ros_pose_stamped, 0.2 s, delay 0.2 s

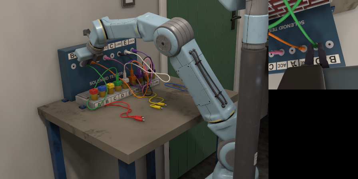R 696 94 159, 64 1 -76, -1 100 0, 11. Camera -374 836 504, 69 -64 -34, -70 -72 -5
pose: {position: {x: 0.6960, y: 0.0943, z: 0.1593}, orientation: {x: -0.003, y: 0.939, z: 0.003, w: 0.343}}
gripper: {position: 0.0114}

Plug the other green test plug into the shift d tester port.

pose: {position: {x: 0.7100, y: 0.0944, z: 0.1592}, orientation: {x: -0.003, y: 0.938, z: 0.003, w: 0.346}}
gripper: {position: 0.0004}
